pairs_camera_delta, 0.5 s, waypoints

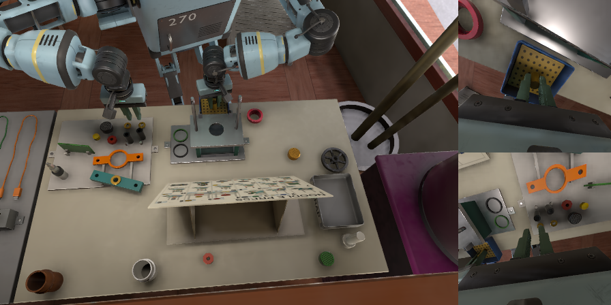R -290 -113 849, -4 44 90, -100 5 -7, 17. L -54 -176 1011, -5 44 90, -96 24 -17, 17. Base. Camera 866, 4 -44 -90

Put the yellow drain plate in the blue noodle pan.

R: position x=+0 y=+0 z=+0 | L: position x=-1 y=+0 z=+4 rotation rx=+0.2 ry=+0.3 rz=+0.4 grip=-17
